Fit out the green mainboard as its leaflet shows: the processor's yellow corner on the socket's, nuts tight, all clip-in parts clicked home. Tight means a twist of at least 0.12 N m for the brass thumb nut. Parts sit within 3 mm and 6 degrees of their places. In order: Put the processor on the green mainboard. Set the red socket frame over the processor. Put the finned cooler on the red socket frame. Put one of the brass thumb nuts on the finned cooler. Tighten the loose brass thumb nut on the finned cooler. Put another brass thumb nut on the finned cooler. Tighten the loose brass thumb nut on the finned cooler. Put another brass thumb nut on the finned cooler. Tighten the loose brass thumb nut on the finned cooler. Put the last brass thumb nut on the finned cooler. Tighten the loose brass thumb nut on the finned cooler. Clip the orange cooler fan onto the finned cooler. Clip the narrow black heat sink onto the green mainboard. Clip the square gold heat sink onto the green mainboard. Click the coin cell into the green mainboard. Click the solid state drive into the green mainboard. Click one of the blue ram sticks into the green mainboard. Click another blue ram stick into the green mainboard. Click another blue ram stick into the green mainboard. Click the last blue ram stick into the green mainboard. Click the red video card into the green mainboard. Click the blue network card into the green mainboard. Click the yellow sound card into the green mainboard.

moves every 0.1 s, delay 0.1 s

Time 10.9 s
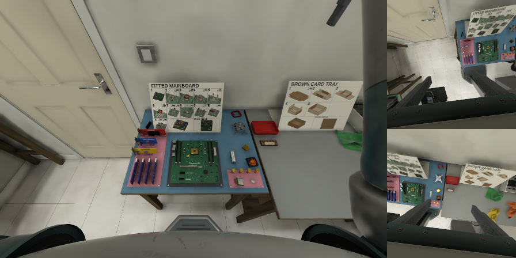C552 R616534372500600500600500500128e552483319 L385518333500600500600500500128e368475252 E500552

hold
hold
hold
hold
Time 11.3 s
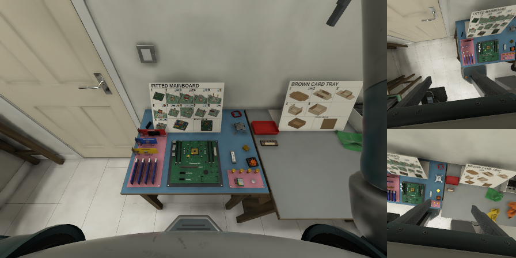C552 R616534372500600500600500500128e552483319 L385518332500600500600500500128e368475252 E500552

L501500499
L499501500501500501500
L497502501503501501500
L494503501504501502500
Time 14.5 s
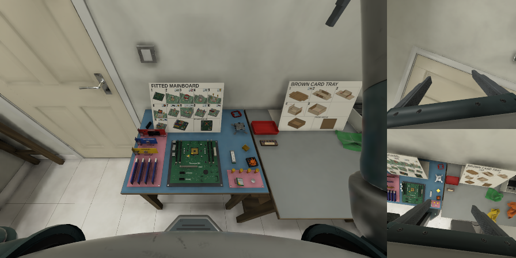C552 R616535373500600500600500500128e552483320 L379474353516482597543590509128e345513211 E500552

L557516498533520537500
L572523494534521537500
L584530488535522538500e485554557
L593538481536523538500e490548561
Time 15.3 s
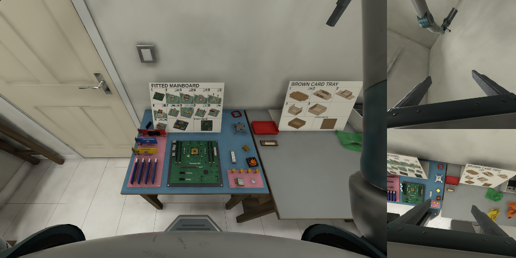C552 R616535373500600500600500500128e552483319 L429494345582464545489567574128e335547242 E500552

L592580448542532536500e513514572
L584587445542534535500e517509572
L570593446541535535500e521503571
L555596448540536534500e524497568
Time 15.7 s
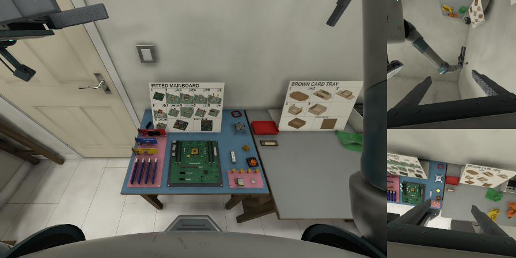C552 R616535372500600500600500500128e552483319 L461524326600495495506517598128e340554270 E500552

L540598453539537533500e527492566
L524597460538538532500e530486561
L509593469536537531500e529483555
L496586481535533529500e527480545
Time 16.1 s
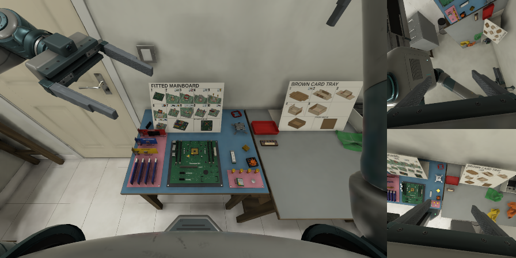C552 R616535372500600500600500500128e552483319 L471556312584539462546484587128e348551289 E500552

L486577492533528526500e519481531
L478567502531524523500e515483522
L473558508529521520500e512484515
L471550513527519519500e510486512
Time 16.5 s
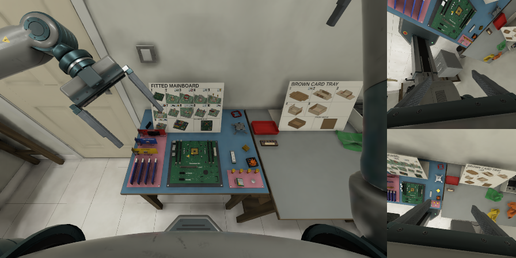C552 R616535372500600500600500500128e551483319 L466578311560569460572474564128e353547296 E500552

L470544515525519518500e507486509
L470538517523518517500e507487508
L471532518521517516500e508488508
L472526518519516515500e507490507
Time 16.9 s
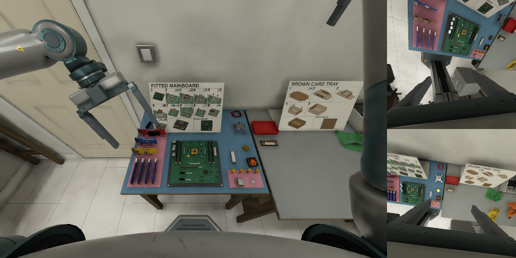C552 R616534372500600500600500500128e552483319 L456593316538588472588475539128e355542299 E500552

L473521519517515515500e506490507
L474517518515514514500e507491507
L476513517514513513500e505491505
L479510516512512512500e505491505
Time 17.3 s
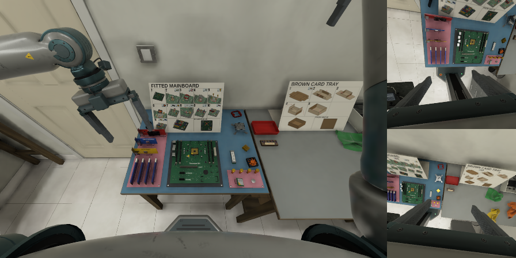C552 R616535372500600500600500500128e552483319 L447600323519597484597484519128e356539300 E500552

L481508514511511511500
L484505513509509509500
L487504511508507508500
L490502509506506506500
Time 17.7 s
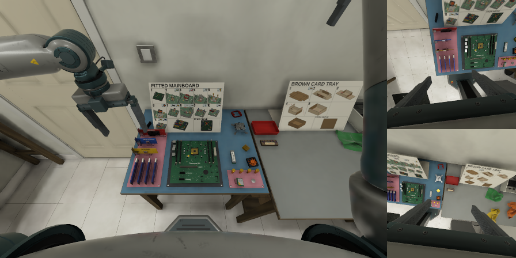C552 R616534372500600500600500500128e552483319 L441603328506600494600494506128e357537301 E500552

L492501506505505505500e504495503
L494500504
L497500502502502502500
hold
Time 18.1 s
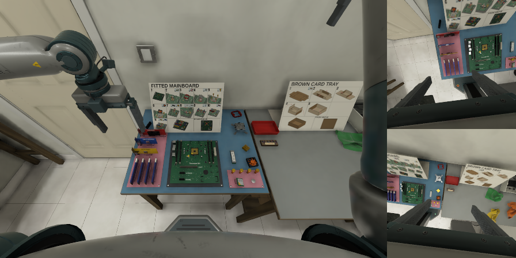C552 R616535372500600500600500500128e552483319 L438604330501600499600499501128e358535302 E500552

hold
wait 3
L502498498
hold
L502498498
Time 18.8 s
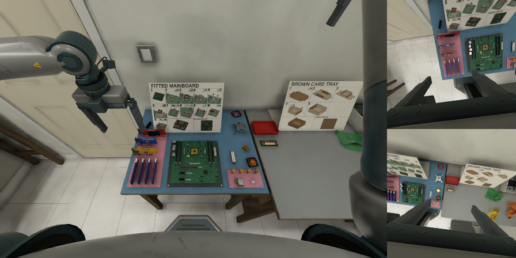C552 R616535372500600500600500500128e552483319 L438604330500600500600500500128e358535302 E500552

L501498498
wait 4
R502500498
R503500498500499500500
R504500497499499499500
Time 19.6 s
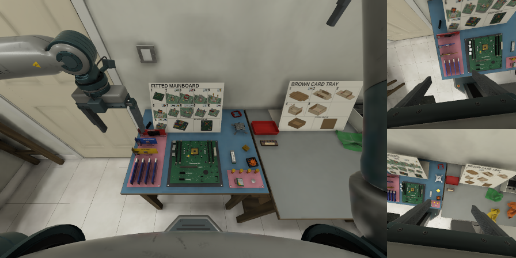C552 R616535372500600500600500500128e552483319 L438603330500600500600500500128e358535302 E500552

R506500496499498499500
R507501495499497498500e502507506
R509501494499496498500e502507506
R511502493498496498500e503509507
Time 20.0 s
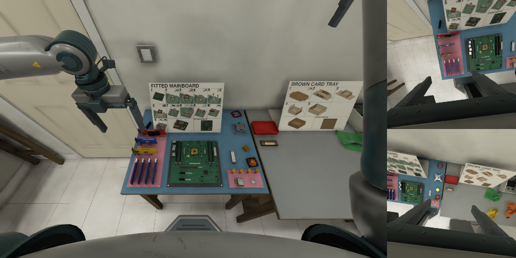C552 R618535371502600499600498503128e552484319 L438603330500600500600500500128e358535302 E500552

R512501492497495497500e504508507
R514501491497495497500e504509508
R515501491497494497500e504510509
R517501489496493496500e504511509
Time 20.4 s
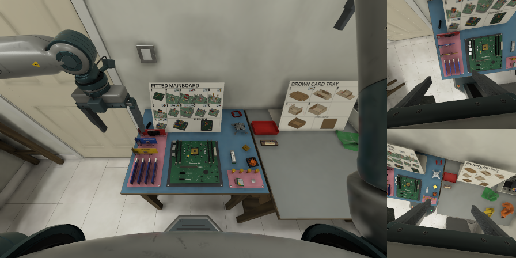C552 R621535369505600496600496509128e552486321 L438603330500600500600500500128e358535302 E500552

R518502488495492496500e505512510
R520501487495491495500e505513510
R520501487494491495500e505514511
R521500485494490495500e505515512
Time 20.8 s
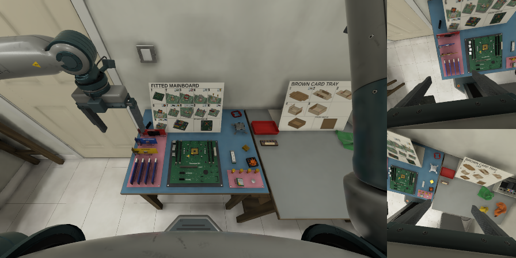C552 R626536367509599492598492517128e553488323 L438603330500600500600500500128e358535302 E500552

R522499484493490495500e505515511
R522499483492489495500e506516512
R522498482491488495500e506517512
R522497482490487495500e506519513
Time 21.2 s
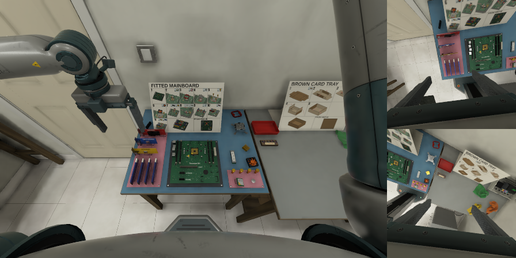C552 R634536361517597485595488530128e554493327 L438603330500600500600500500128e358535302 E500552

R522495481489487495500e506519513
R522494480488486495500e506520513
R522493479487486496500e506521512
R521492478486486496500e506523513
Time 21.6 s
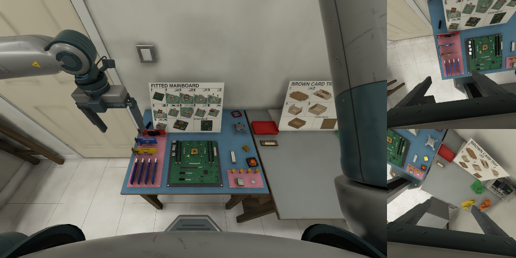C552 R640535357524595478589488544128e555497330 L438603330500600500600500500128e358535302 E500552

R520490478485485496500e506525514
R519488479484485497500e505525512
R517487479483484497500e506525513
R515485479482484498500e506526512
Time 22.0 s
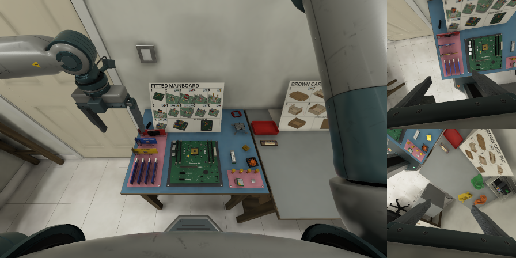C552 R647532350532589467580493560128e556505333 L438603330500600500600500500128e358535302 E500552

R513483479480484498500e505527512
R512482480479485499500e506529511
R509480481478485499500e505529511
R507479482477485500500e505530511
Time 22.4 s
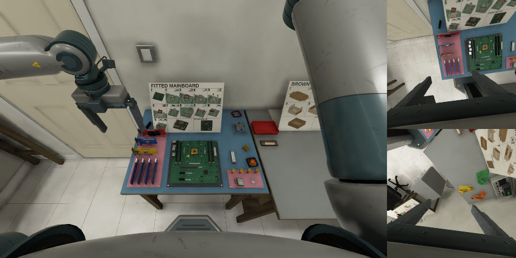C552 R651527344541580456567506574128e558512337 L438603330500600500600500500128e358535302 E500552

R503477483476485501500e506531511
R500476485474486502500e506533510
R497475487473486503500e505534509
R494475489472487503500e505533509
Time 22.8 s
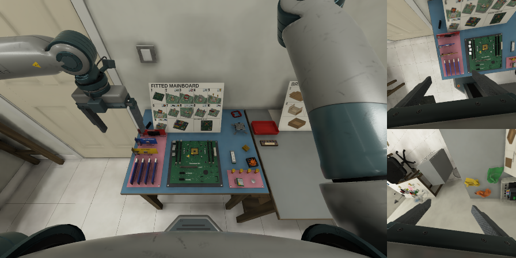C552 R652519338550565443552530580128e559525341 L438603330500600500600500500128e358535302 E500552

R491474491471488504500e503535507
R488474493470489505500e506535507
R485474496469490506500e507537506
R483475498468491506500e506540505
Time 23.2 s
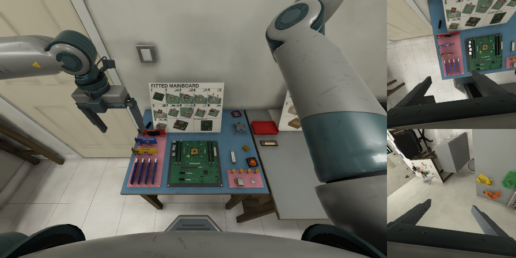C552 R650511336556549433540554574128e560533343 L438603330500600500600500500128e358535302 E500552

R482475500467492506500e508542504
R482474500466493505500e511546503
R484473501465495503500e517549501 Le502500502
R488470501464496499500e522554499
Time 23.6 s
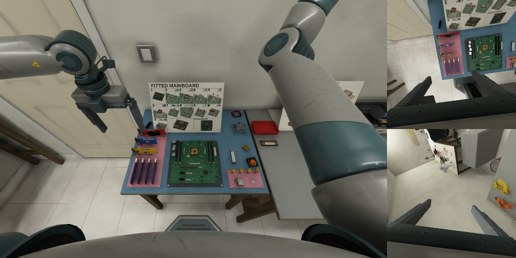C552 R643502336561523425528583549128e563550344 L438603330500600500600500500128e358535302 E500552

R492467503462497495500e530561495
R494462505462497489500e538563491
R491458510461496484500e546567485
R483455516460496478500e551566480
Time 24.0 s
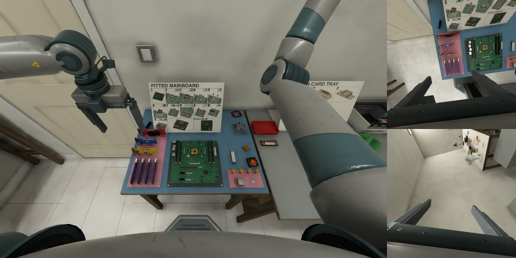C552 R640493337565493424531594517128e570564343 L438603330500600500600500500128e358535301 E500552

R471456523460497474500e557565473
R457460528461498470500e562559467
R448468529464500468500e565549463
R444478526469502468500e567537461
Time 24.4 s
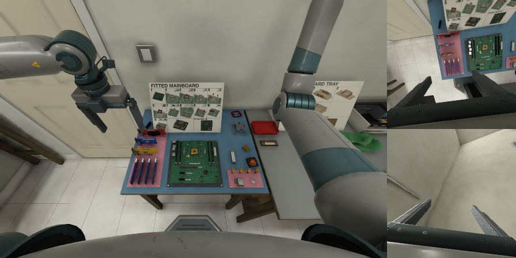C552 R632479344559446440554582480128e587585336 L438603330500600500600500500128e358535301 E500552

R447488521475503469500e567524461
R453494514481504470500e567512461
R459499509485504471500e565502461
R464503505487504472500e564495460
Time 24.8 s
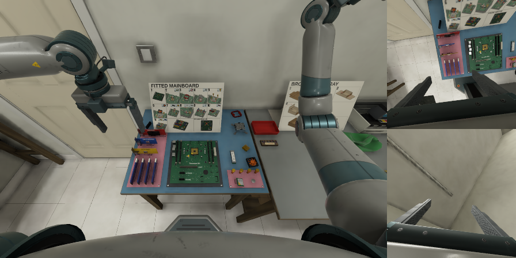C552 R613473353530412463578545456128e613595321 L438603330500600500600500500128e358535302 E500552

R467506504489503473500e561489460
R467509504489502473500e559482460
R463512507488502471500e555477460
R456517513486501469500e553470460
